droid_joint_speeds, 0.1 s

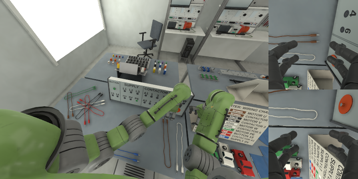R joints 20 -23 85 51 118 150 96, 455 -333 1021, 0 0 -100, 100 4 0, 67, tips 18 -42 144, 18 42 144, -18 42 144, -18 -42 144. L joints -43 15 53 45 59 -146 -77, 455 -150 1023, 0 0 -100, 100 2 0, 67, tips 18 42 144, 18 -41 144, -18 -41 144, -18 41 144. Torso joints 801. Base. Head 14 50. Camera 109 17 1643, 62 16 -77, 25 -97 0

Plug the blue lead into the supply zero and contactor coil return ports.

[-0.03, -0.15, 0.11, 0.09, -0.04, 0.04, -0.01, 0.46, 0.000, 0.000, 0.000, 0.000, 0.000, 0.000, 0.000, 0.000, 0.000, 0.000, 0.000, 0.000, 0.00, -0.16, 0.16, 0.06, 0.06, -0.08, 0.06, 0.46, 0.000, 0.000, 0.000, 0.000, 0.000, 0.000, 0.000, 0.000, 0.000, 0.000, 0.000, 0.000, 0.000, -0.081, 0.047, 0.00, 0.00, 0.00]
